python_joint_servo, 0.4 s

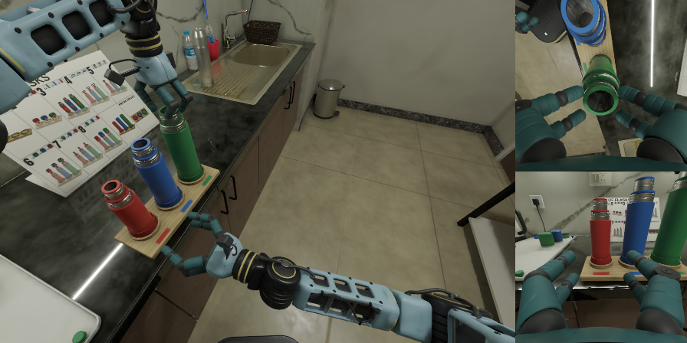R joints 20 28 -74 121 -33 -16 150, 340 153 937, 43 90 0, 90 -43 0, 69, tips 19 -42 131, 19 43 132, -19 42 131, -19 -43 132. L joints 112 25 -100 57 -73 101 83, 582 199 1092, 0 0 -100, 61 79 0, 39, tips 19 27 112, 19 -27 112, -19 -28 112, -19 28 112. Torso joints 668. Base. Camera 133 -2 1367, 68 -2 -74, -3 -100 0
right.servo_j([0.354, 0.493, -1.286, 2.105, -0.584, -0.272, 2.615])
right.gripper.move(0.069)
right.move_thumb(0.019, -0.042, 0.131)
right.move_index(0.019, 0.043, 0.132)
right.move_middle(-0.019, 0.042, 0.131)
right.move_ring(-0.019, -0.043, 0.132)
left.servo_j([1.960, 0.445, -1.746, 0.995, -1.275, 1.760, 1.457])
left.gripper.move(0.039)
left.move_thumb(0.019, 0.027, 0.112)
left.move_index(0.019, -0.027, 0.112)
left.move_middle(-0.019, -0.028, 0.112)
left.move_ring(-0.019, 0.028, 0.112)
torso.move(0.668)
base.move(0.000, 0.000, 0.000)

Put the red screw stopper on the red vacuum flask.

right.move_middle(-0.019, 0.043, 0.132)
left.servo_j([2.012, 0.459, -1.729, 0.989, -1.263, 1.823, 1.447])
left.move_index(0.019, -0.028, 0.112)
